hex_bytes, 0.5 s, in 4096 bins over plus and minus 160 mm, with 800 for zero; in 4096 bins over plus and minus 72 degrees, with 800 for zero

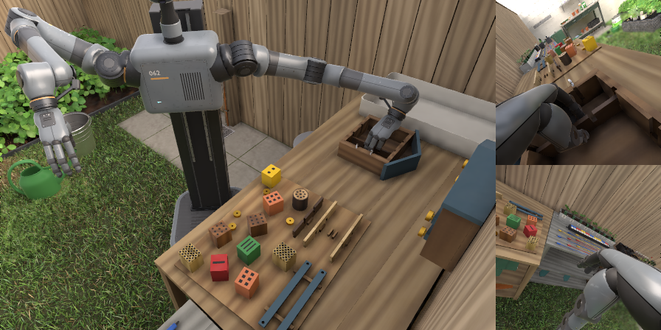R -518 623 727, 1 100 0, 37 -1 -93, 96, tips 17 -13 122, 29 106 123, 6 107 125, -18 107 121. L 430 901 1037, -12 99 4, 70 5 71, 18, tips 16 -29 124, 25 -64 125, 6 -64 125, -13 -40 64. Base. Camera 946, -4 68 73, 100 5 0

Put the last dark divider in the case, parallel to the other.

80080080080080080000080080080080080080080080080080080080081D7D46C18018007F8CE9800800800800800800800800800802804810800800800
